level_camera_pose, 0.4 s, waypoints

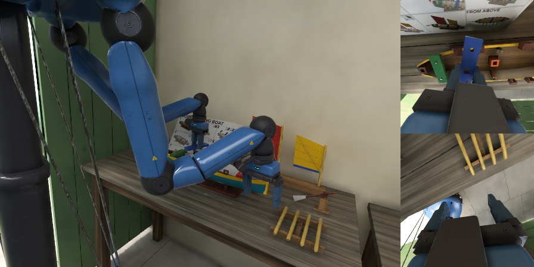R 221 367 650, 14 99 4, 69 -7 -72, 94. L 10 360 1102, -1 100 0, 69 1 -72, 31. Base. Camera 529, 2 26 96, 100 -7 0
R555592413514599504569493428094 L503590526499600500569501428031 B500500500

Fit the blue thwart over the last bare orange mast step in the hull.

L518594509499600500585500447000
